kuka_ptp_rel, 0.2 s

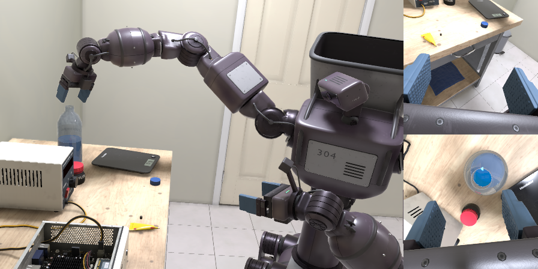R joints 43 128 -56 65 -60 66 67, 428 -865 1154, 6 -36 -93, -96 22 -15, 74. L joints 70 19 -32 104 -86 59 -35, 558 -159 1067, -25 -95 -21, -97 25 0, 94. Torso joints 156. Camera 1403 36 1516, -87 -37 -34, -42 90 10

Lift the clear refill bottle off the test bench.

R: PTP_REL {A1 1.71, A2 1.40, A3 -3.65, A4 1.90, A5 -1.60, A6 -4.63, A7 -13.67}
L: PTP_REL {A1 0.02, A2 -0.02, A3 -0.01, A4 -0.07, A5 0.02, A6 0.01, A7 -0.04}
